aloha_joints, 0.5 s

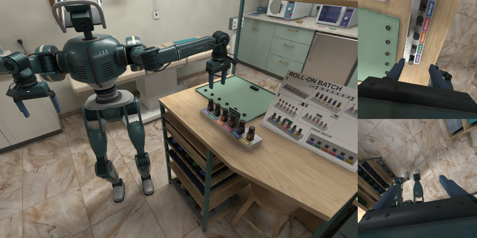R joints 111 54 -90 120 -70 98 -112, 366 -199 232, 0 0 -100, 0 -100 0, 110. L joints 103 5 81 89 78 98 -77, 339 572 226, 1 0 -100, 32 -95 0, 63. Torso joints 443. Base. Camera 1170 205 685, -79 16 -60, 23 97 -4
[1.793, 0.080, 1.417, 1.561, 1.355, 1.702, -1.347, 0.58, 1.945, 0.935, -1.577, 2.094, -1.229, 1.711, -1.958, 1.00, 0.443, 0.000, 0.000, 0.000]

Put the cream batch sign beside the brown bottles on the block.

done
